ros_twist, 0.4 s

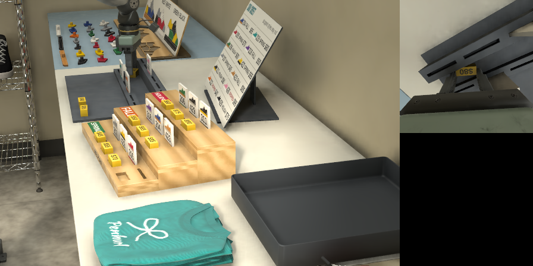R 657 359 32, 0 0 -100, -37 -93 0, 43. Base. Camera 403 -1795 612, 20 91 -35, 97 -23 -2

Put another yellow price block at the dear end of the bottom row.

twist: {linear: {x: 0.000, y: 0.000, z: 0.143}, angular: {x: 0.00, y: 0.00, z: -0.04}}
gripper: {position: 0.037}
cmd_vel: {linear: {x: 0.000, y: 0.000}, angular: {z: 0.000}}
